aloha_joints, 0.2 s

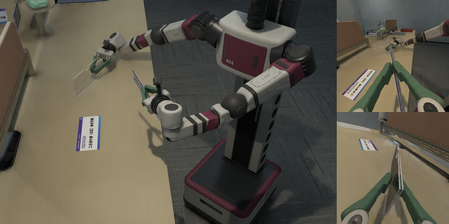R joints -12 61 28 -12 73 -117, 319 -645 54, 94 20 -27, 20 -98 0, 4. L joints 71 -9 28 -94 91 -73, 462 -186 239, -42 -88 -20, -90 37 23, 0. Torso joints 635. Camera 1232 529 1043, -59 -47 -65, -62 78 0
[1.236, -0.154, 0.484, -1.646, 1.587, -1.283, 0.00, -0.204, 1.070, 0.486, -0.208, 1.277, -2.048, 0.04, 0.635]

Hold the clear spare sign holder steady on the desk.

[1.236, -0.154, 0.484, -1.646, 1.587, -1.283, 0.00, -0.206, 1.072, 0.490, -0.206, 1.276, -2.046, 0.00, 0.635]
